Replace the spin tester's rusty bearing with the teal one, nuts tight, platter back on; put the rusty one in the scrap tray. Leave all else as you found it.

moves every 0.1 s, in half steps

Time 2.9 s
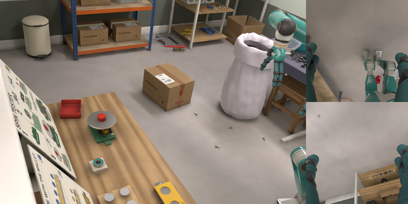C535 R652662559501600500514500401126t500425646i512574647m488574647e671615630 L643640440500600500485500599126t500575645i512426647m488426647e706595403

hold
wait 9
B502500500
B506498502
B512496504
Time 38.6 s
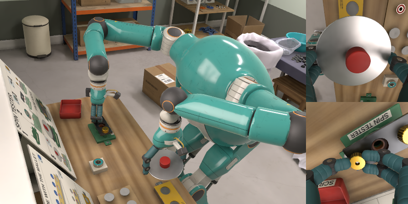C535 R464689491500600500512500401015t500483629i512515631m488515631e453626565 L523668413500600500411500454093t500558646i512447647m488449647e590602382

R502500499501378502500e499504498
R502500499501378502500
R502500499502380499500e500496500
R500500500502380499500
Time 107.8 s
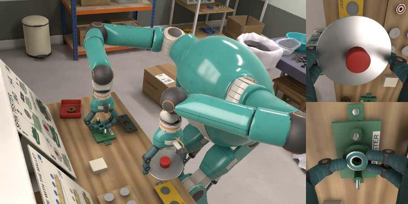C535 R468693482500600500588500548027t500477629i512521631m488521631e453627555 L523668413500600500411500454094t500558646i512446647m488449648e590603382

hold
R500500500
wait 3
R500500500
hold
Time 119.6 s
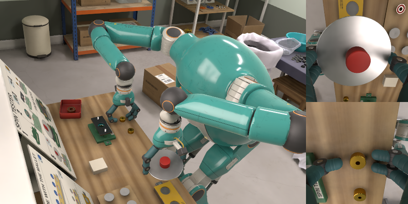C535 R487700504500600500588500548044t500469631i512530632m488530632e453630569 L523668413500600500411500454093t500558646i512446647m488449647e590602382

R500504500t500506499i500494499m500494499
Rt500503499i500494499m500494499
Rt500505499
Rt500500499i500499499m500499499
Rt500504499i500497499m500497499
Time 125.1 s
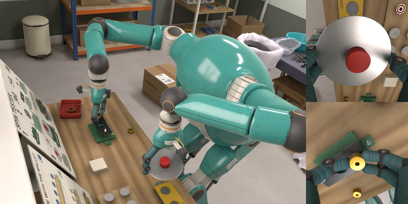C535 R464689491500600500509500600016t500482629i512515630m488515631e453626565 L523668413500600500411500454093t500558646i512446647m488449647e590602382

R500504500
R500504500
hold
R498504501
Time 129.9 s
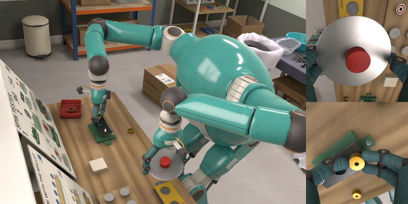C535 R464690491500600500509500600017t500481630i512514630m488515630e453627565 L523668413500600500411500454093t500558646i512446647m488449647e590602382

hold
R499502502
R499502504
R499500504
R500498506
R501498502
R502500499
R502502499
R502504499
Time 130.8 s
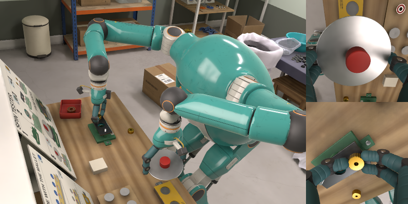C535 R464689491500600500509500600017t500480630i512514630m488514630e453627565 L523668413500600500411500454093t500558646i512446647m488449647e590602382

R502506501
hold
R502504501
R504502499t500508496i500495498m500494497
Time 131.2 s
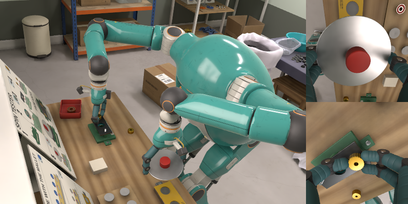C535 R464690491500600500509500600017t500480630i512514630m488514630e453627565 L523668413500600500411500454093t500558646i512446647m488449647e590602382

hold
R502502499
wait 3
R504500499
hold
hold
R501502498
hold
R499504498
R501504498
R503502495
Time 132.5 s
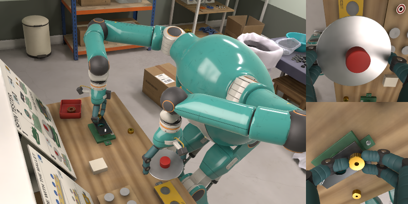C535 R464690491500600500509500600017t500481629i512515630m488515630e453627565 L523668413500600500411500454093t500558646i512446647m488449647e590602382

R501500498
hold
R500502500
hold
R500504500
R501502498
R500500494
R499500496
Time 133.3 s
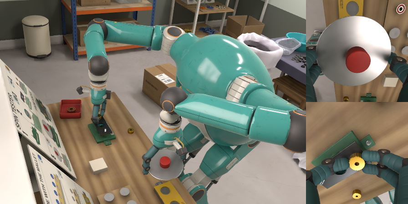C535 R464689491500600500509500600017t500481629i512515630m488515630e453627564 L523668413500600500411500454093t500558646i512446647m488449647e590602382

R500502500
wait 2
R500504500
hold
R499502498
R497500497
R496500495
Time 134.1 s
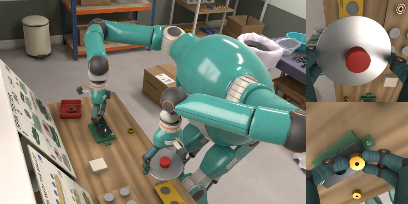C535 R464689491500600500509500600017t500481629i512515630m488515630e453627565 L523668413500600500411500454093t500558646i512446647m488449647e590602382

R496498495
R496496499
R496498501
R496500501
R498502501
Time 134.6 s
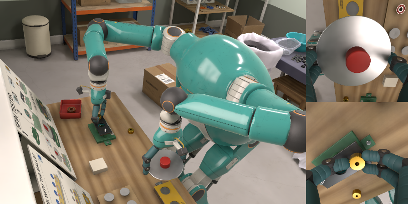C535 R464689491500600500509500600017t500481629i512515630m488515630e453627565 L523668413500600500411500454093t500558646i512446647m488449647e590602382

R498504501
R498506501
R496504499
R493502498
R494500502
R499500502
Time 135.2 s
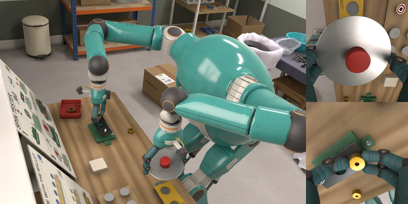C535 R464689491500600500509500600017t500481629i512515630m488515630e453627565 L523668413500600500411500454093t500558646i512446647m488449647e590602382

R499502502
hold
R499504502
hold
R497502503
R497500503 Lt500481501i500512500
R498502501
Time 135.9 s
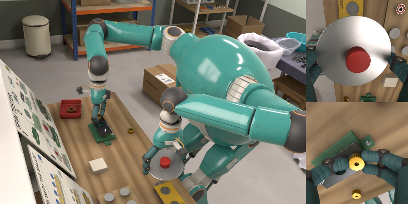C535 R464690491500600500509500600016t500481629i512514630m488515630e453627565 L523668413500600500411500454093t500558646i512446647m488449647e590602382

hold
R498504501
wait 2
R497502503
hold
R499502502
R501502502
R501504502
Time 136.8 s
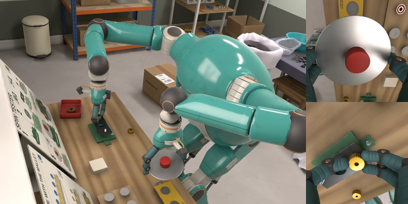C535 R464690491500600500509500600016t500481629i512514630m488515630e453627565 L523668413500600500411500454093t500557646i512446646m488449647e590602382

hold
R499504504
R499502504
R501502502
hold
hold
R501504502
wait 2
R501502504
hold
R502502501
hold
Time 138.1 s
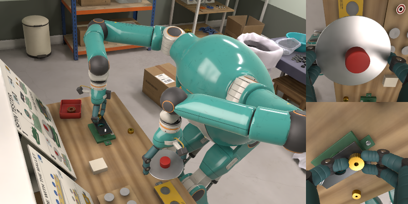C535 R464690491500600500509500600017t500480629i512514630m488514630e453627565 L523668413500600500411500454093t500557646i512446646m488449647e590602382

R500504500
R502504501
R505502503
R503500503
R501502502
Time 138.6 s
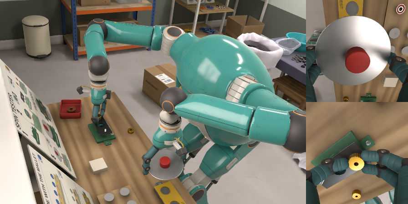C535 R464690491500600500509500600017t500480629i512514630m488514630e453627565 L523668413500600500411500454093t500557646i512446646m488449647e590602382

hold
R500504500
hold
R501506502
R502504501
R504502501
R507502502
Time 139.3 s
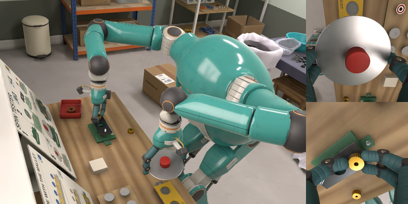C535 R464690491500600500509500600017t500480629i512514630m488514630e453627565 L523668413500600500411500454093t500557646i512446646m488449647e590602382

R507500502
R506498498
R503500497
R501502498
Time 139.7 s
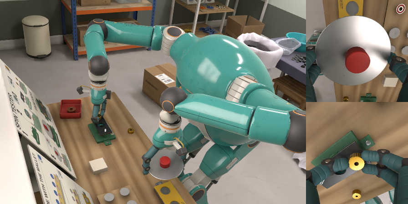C535 R464690491500600500509500600017t500480629i512514630m488514630e453627565 L523668413500600500411500454093t500557646i512446646m488449647e590602382

hold
R501504498
hold
R505502496
R501500498
hold
R499502498
hold
R499504498
R501504498
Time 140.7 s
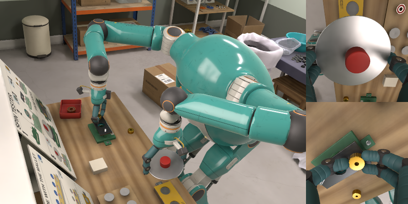C535 R464690491500600500509500600017t500481629i512515630m488515630e453628565 L523668413500600500411500454093t500557646i512446646m488449647e590602382

R501500496
hold
R499502498
hold
R500504500
hold
R499502496 Lt500483501i500513502
R500500494
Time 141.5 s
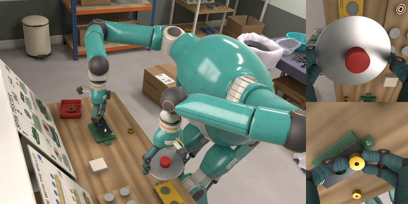C535 R464690491500600500509500600017t500481629i512515630m488515630e453628565 L523668413500600500411500454093t500557646i512446646m488449647e590602382

hold
R498498492i500493496m500494497
R498496494
R499498498
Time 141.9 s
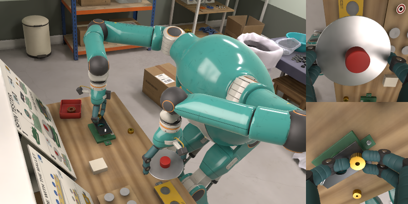C535 R464689491500600501509499600017t500482629i512516631m488515630e453628564 L523668413500600500411500454093t500557646i512446647m488449647e590602382

hold
hold
R499498498498544501500
R499498498498590501500
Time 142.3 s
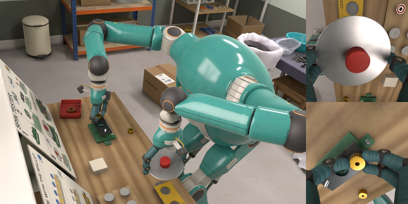C535 R464689491500600500530500595017t500482629i512515630m488515630e453628565 L523668413500600500411500454093t500557646i512446647m488449647e590602382

R499498498498612499500e501496496
R499498498498618499500
R499498498498620501500
R499498498500620500500
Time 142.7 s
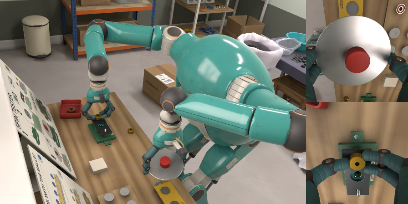C535 R464689491500600500592500539017t500482629i512515630m488515630e453628565 L523668413500600500411500454093t500557646i512446647m488449647e590602382

R499498498500618500500e500492500
R499498498498618501500
R499498498498618501500
R499498498498620501500
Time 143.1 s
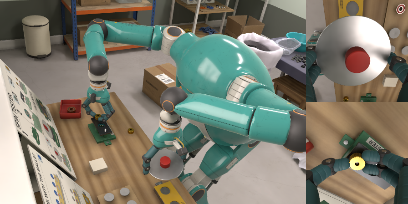C535 R464690491500600500589500454017t500481629i512515630m488515630e453627565 L523668413500600500411500454093t500557646i512446647m488449647e590601382

R499498498498618501500e500494500
R499498498498620501500
R499498498500618500500
R499498498499620498500e500496500
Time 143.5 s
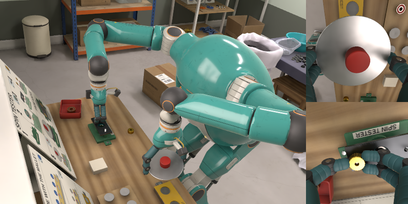C535 R464690491500600500521500402016t500481629i512515630m488515630e453627565 L523668413500600500411500454093t500557646i512446647m488449647e590602382

R500498500498618501500
R500498500498618501500
R500498500500620500500e500494500
R499498498499620498500
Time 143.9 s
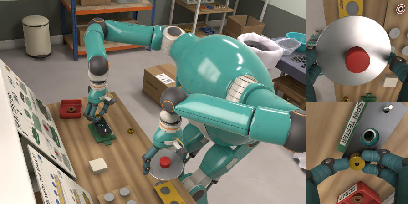C535 R464690491500600500438500422016t500481629i512515630m488515630e453626565 L523668413500600500411500454093t500557646i512446647m488449647e590602382

R499498498498620501500
R502498499498620501500
R502498499499618498500e500496500
R501498498499618498500
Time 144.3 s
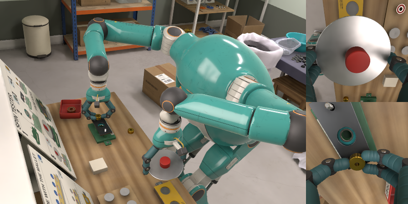C535 R464690491500600500400500499016t500481629i512514630m488515630e453626565 L523668413500600500411500454093t500557646i512446647m488449647e590602382

R501498498498618501500
R501498498498618501500e501494496
R501498498499620498500
R501498498499610498500
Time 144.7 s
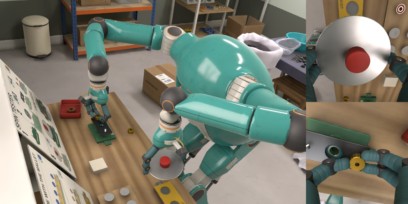C535 R464690491500600500435500576016t500482629i512514630m488516631e453625564 L523668413500600500411500454093t500557646i512446647m488449647e590601382

R501498498500570500500
hold
R501498498498504501500
hold
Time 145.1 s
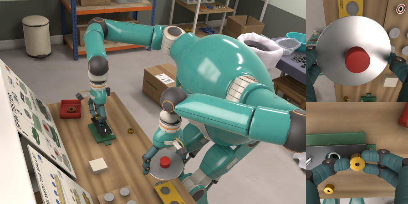C535 R464690491500600500452500588016t500482629i512514630m488516631e453626564 L523668413500600500411500454093t500557646i512446647m488449647e590601382

hold
R500500500500500500500
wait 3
R501498498500494500500t500505498i500495497
R501498498500484500500t500502499i500498499m500497499
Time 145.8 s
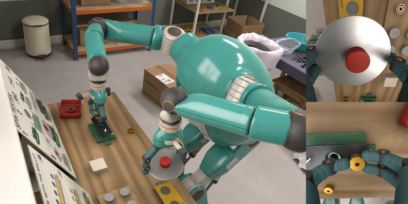C535 R464690491500600500451500587016t500482629i512515630m488516631e453626564 L523668413500600500411500454093t500557646i512446647m488449647e590601382

R501498498500454500500t500499500i500501500m500501500
R501498498500420500500t500498500i500502500m500502500
R500498500502396499500t500497500i500503500m500503500
R501498502502384499500t500497500m500503500e500498500
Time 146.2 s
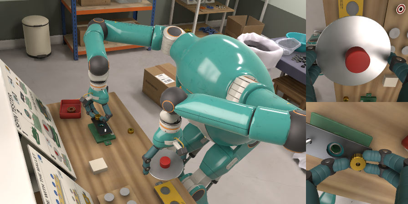C535 R464689491500600500414500551020t500480630i512517630m488518631e453627564 L523668413500600500411500454093t500557646i512446647m488449647e590601382

R501500502500380500500
R501500502500378500500t500499500i500502500
R500500500502380499500i500502500e500498500
R500500500502380501500i500502500
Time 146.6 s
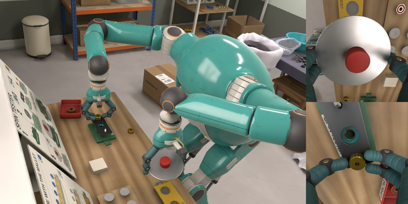C535 R464689491500600500406500466024t500478629i512519631m488520631e453627564 L523668413500600500411500454093t500557646i512446647m488449647e590601382

R500500500501378502500t500501500
R501502502500380500500
R499500502502378499500e500498500
R498500501502378499500
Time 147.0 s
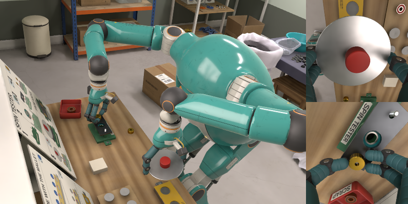C535 R464689491500600500469500405024t500479629i512520631m488520631e453627565 L523668413500600500411500454093t500557646i512446647m488449647e590601382

R498500501500380500500
R500500500500378500500
R500500500501380502500e500498500
R499500498501380502500
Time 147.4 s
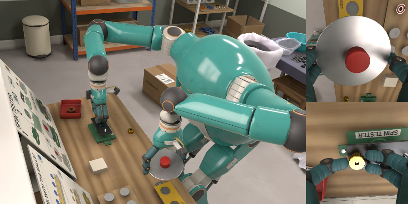C535 R464689491500600500554500416024t500479630i512520631m488520631e453628565 L523668413500600500411500454093t500557646i512446647m488449647e590601382

R498500499502378501500
R500500500502380499500
R500500500502380499500e500498500
R500500500500380500500
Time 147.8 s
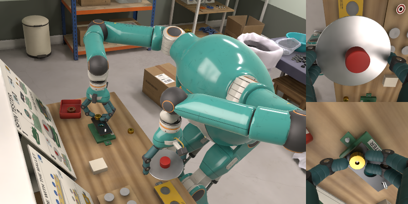C535 R464689491500600500600500490024t500479630i512520631m488520631e453628565 L523668413500600500411500454093t500557646i512446647m488449647e590601382

R499498498500380500500
R500500500501380502500e500498500
R500500500501378502500
R502500499500378500500
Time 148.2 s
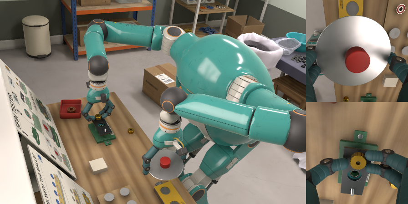C535 R463689491500600500570500571024t500479630i512520631m488520631e453628565 L523668413500600500411500454093t500557646i512446647m488449647e590601382

R502500499502380499500
R500500500502388501500e499498498
R500500500500430500500
R500500500500474500500
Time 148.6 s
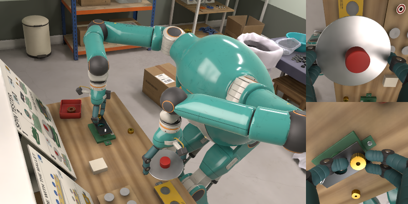C535 R464689491500600500503500600024t500479630i512520631m488520631e453628564 L523668413500600500411500454093t500557646i512446647m488449647e590602382

hold
R500500500
Rt500504500i500496500m500495500
R500500500500504500500t500505500i500495500
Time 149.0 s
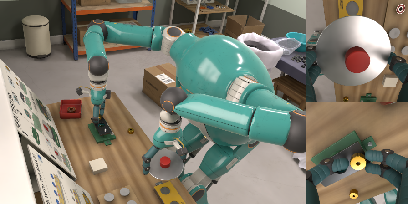C535 R464689491500600500502500600021t500480630i512519631m488518631e453628564 L523668413500600500411500454093t500557646i512446647m488449647e590602382

R500500500500512500500i500495500m500494500
R500500500500546500500t500499500i500495500m500499499
R500500500498582501500t500500499i500499499m500498498
R500500500498606501500t500504497i500497498m500495497e501496502
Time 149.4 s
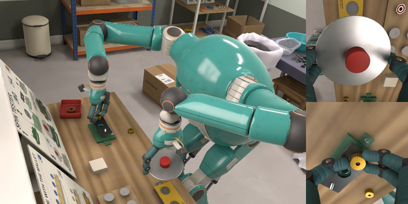C535 R463689491500600500543500590018t500481629i512515631m488517631e453629564 L523668413500600500411500454093t500557646i512446647m488449647e590602382

R502500499498616499500t500508496i500495497m500492497
R502500499498618499500t500508496i500494497m500492497
R499500498500620500500t500508496i500493497m500492497e499496498
R499500498500620500500
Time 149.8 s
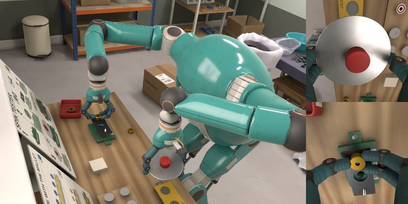C535 R463689491500600500597500524015t500483629i512515630m488516630e453628565 L523668413500600500411500454093t500557646i512446647m488449647e590601382

R499500498498620501500
R499500498498622501500
R499500498500622500500e500492500
R499500498500622500500
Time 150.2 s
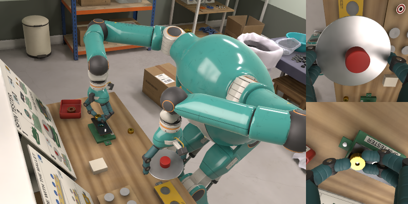C535 R464689491500600500580500440015t500483629i512515630m488515631e453628565 L523668413500600500411500454093t500557646i512446647m488449647e590601382

R499500498498620501500
R499500498498622501500
R499500498500622500500e499498498
R499500498500622500500
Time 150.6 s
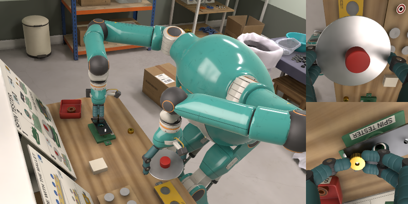C535 R464690491500600500503500400015t500482629i512515630m488515631e453627565 L523668413500600500411500454093t500557646i512446647m488449647e590602382

R499500498500622500500
R499500498500622500500e500494500
R499500498498620501500
R499500498498622501500
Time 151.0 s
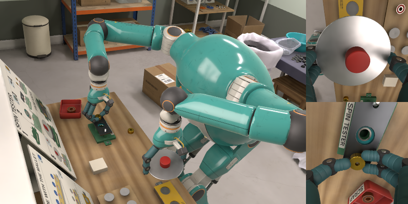C535 R464690491500600500424499436015t500483629i512515630m488515631e453627565 L523668413500600500411500454093t500557646i512446647m488449647e590601382

R499500498499620498500
R499500498499620498500e500492500
R499500498500622500500
R499500498500622500500
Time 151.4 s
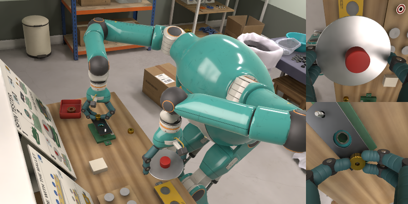C535 R464690491500600500402500519015t500483629i512515631m488515631e453626564 L523668413500600500411500454093t500557646i512446647m488449647e590601382

R499500498498622499500
R499500498498620499500e500498500
R499500498500612500500
R499500498500572500500
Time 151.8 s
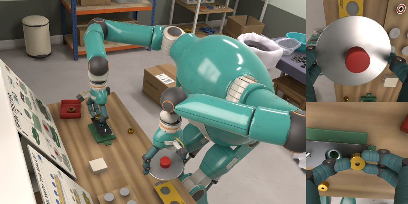C535 R464690491500600501447499585015t500483629i512515631m488516631e453626564 L523668413500600500411500454093t500557646i512446647m488449647e590602382

R502500499498528501500
Ri500493496m500491495
hold
Rt500506497i500495497m500493497
R499500498499494498500t500502499i500498499m500498499
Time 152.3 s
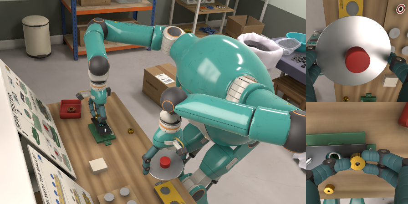C535 R464690491499600500452500588015t500483629i512515631m488516631e453626564 L523668413500600500411500454093t500557646i512446647m488449647e590602382

R501500498499484498500t500499500i500501500m500501500
R500500500500454500500t500498500i500502500m500502500
R500500500501420502500t500496500i500503500m500503500
R500500500501396502500i500503500m500503500e501494502
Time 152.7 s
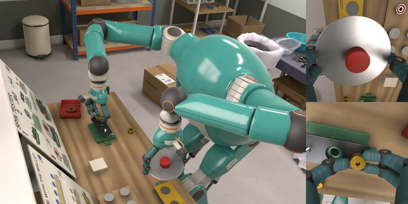C535 R464690491500600500426500567019t500481629i512517631m488518631e453627564 L523668413500600500411500454093t500557646i512446647m488449647e590602382

R500500500502386499500t500497500m500503500
R501500502502382499500t500499500i500503500
R501502502502378499500i500502500
R498498501500378500500
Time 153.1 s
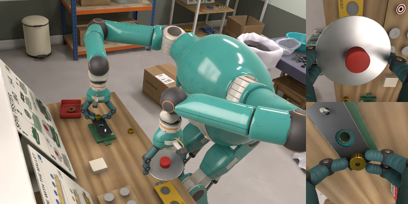C535 R464690491500600500401500488025t500478629i512520631m488520631e453627564 L523668413500600500411500454093t500557646i512446647m488449647e590601382

R500500500500378500500e500498500
R501500502501378502500
R501500502501378502500
R498500501502378499500
